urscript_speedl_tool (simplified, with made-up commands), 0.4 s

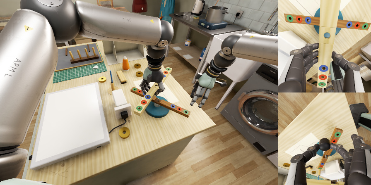R 314 497 465, -21 98 4, -19 0 -98, 25, tips 0 -22 145, 23 78 145, 0 21 146, -23 79 145. L 66 447 437, 0 100 -1, 86 0 -50, 29, tips 0 25 144, 23 -22 147, 0 -22 146, -23 -22 146. Base. Head 8 46. Camera 672, 0 72 69, 100 0 0

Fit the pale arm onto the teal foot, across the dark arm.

right: speedl(in_tool([0.000, 0.000, 0.000, 0.00, 0.00, 0.00]), a=5)
right: rq_move(234)
right: set_thumb([0.000, 0.000, 0.000])
right: set_index([0.000, 0.000, 0.000])
right: set_middle([0.000, 0.000, 0.000])
right: set_ring([0.000, 0.000, 0.000])
left: speedl(in_tool([0.030, 0.059, 0.104, 0.00, 0.00, 0.00]), a=5)
left: rq_move(226)
left: set_thumb([0.000, 0.000, 0.000])
left: set_index([0.000, 0.000, 0.000])
left: set_middle([0.000, 0.000, 0.000])
left: set_ring([0.000, 0.000, 0.000])
set_base([0.000, 0.000, 0.000])
set_head([0.00, 0.00])
